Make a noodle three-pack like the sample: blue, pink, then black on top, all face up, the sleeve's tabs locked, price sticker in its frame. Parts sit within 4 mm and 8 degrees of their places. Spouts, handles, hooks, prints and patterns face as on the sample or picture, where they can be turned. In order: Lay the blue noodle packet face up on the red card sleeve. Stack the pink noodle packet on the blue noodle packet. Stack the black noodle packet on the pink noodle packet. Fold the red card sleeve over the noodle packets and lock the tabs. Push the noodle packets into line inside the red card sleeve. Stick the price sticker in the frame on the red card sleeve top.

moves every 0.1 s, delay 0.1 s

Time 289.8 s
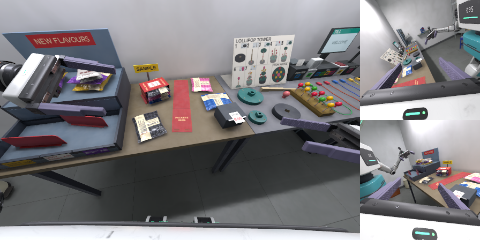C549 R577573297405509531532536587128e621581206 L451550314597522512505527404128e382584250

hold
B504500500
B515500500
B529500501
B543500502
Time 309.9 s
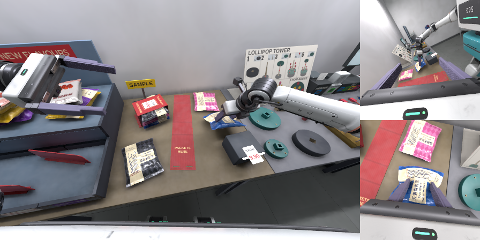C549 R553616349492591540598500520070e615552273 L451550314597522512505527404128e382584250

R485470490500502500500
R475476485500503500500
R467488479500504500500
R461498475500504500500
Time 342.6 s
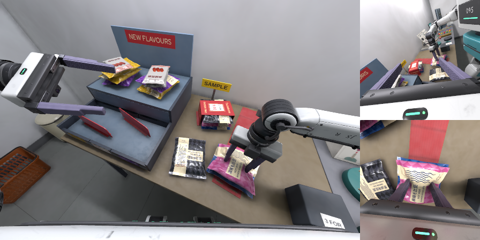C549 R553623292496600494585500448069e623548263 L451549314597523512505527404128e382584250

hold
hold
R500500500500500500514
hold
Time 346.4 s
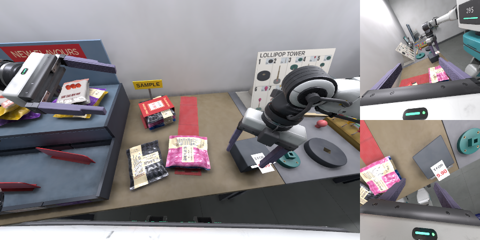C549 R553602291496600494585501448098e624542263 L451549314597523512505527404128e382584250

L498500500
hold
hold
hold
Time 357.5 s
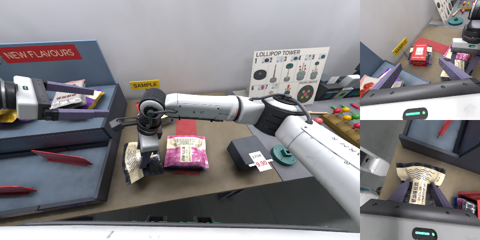C549 R460614296467594490470500595070e557555297 L426573328557559557567507426128e368571227

R522490508500529500500
R523497508500530500500
R524500507499531500500
R524500508499531500500
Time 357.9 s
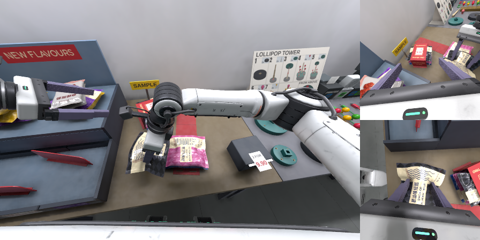C549 R469608299466594505513499599070e567552298 L426573328557559557567507426128e368571227

R524501508500530500500
R524500507500530500500
R525500507500530500500
R525500507500530500500
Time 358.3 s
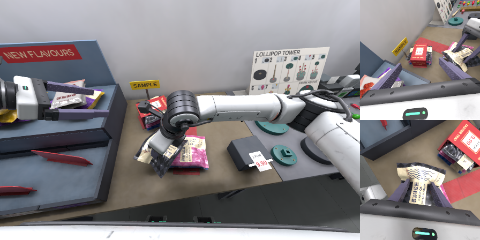C549 R480608303471594520556500583070e574553296 L426573328557559557567507426128e367571227

R526500507500530499500
R525500507500531499500
R526500506500531500500
R526500506500530500500
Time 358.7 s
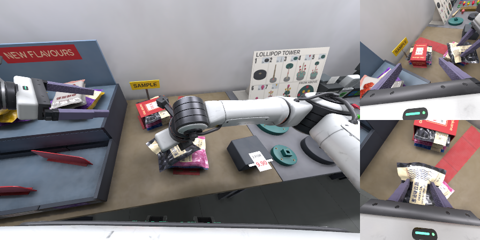C549 R491608306483594531587500549070e576554296 L426573328557559557567507426128e367571227

R524500505500528500500
R521500504500525500500e501498500
R516499503500518500500e502492501
R510499502500511500500e501492501
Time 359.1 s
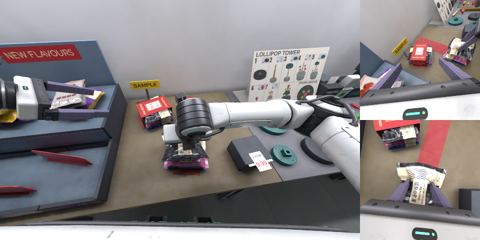C549 R502609308497594535600500508070e578555295 L426573328557559557567507426128e368571227

R504500501500505500500e500495501
R501500500
hold
hold
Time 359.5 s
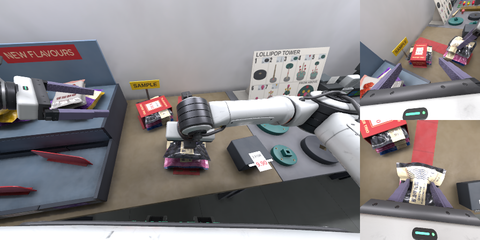C549 R505608309500594535600500498070e579552295 L426573328557559557567507426128e368571227

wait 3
R500500500
hold
R500502500
R500506500499500499500
R500510501499499499500
R499513501499498500500
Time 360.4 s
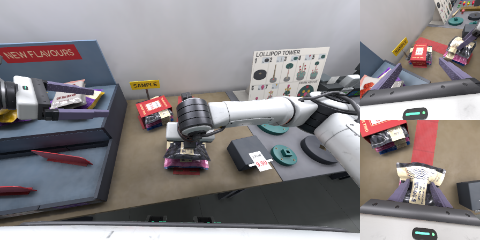C549 R505610309501594534600500498070e578553295 L426573328557559557567507426128e367571227

R500514501
R500511500
R500506500501500500514
hold
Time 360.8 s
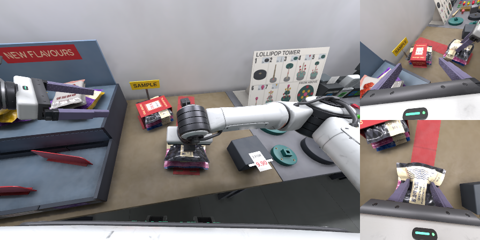C549 R504615309500594533600500500070e579555295 L426573328557559557567507426128e367571227

hold
hold
hold
hold
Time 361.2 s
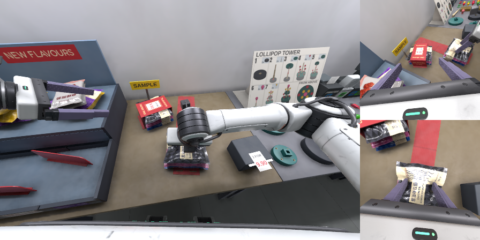C549 R504616309501594534600500500084e579556295 L426573328557559557567507426128e367571227

R500500500500500500514
hold
hold
hold
